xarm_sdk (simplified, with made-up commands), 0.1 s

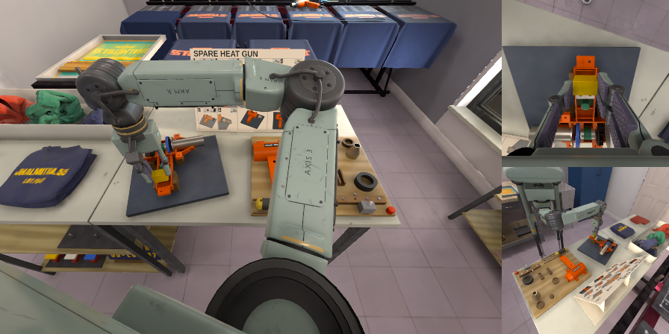R 458 382 115, -1 -1 -100, -58 82 0, 36. Base. Head 20 50. Camera 228 26 536, 60 22 -77, 34 -94 0
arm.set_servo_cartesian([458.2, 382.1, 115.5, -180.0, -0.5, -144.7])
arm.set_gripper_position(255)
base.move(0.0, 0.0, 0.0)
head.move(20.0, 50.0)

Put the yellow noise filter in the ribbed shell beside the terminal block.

arm.set_servo_cartesian([458.2, 382.1, 112.5, -180.0, -0.5, -144.7])
arm.set_gripper_position(229)
base.move(-0.1, -0.1, 0.0)
